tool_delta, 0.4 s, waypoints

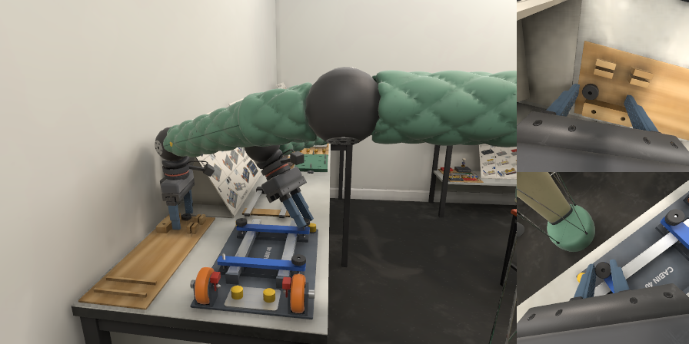R 98 357 782, 46 83 -33, -59 0 -81, 26. L -220 394 902, 2 100 7, -19 7 -98, 82. Base. Camera 1218, -1 29 96, 100 3 0

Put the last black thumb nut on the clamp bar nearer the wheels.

R497500507500500500474 L500500502500500500456 B500500500
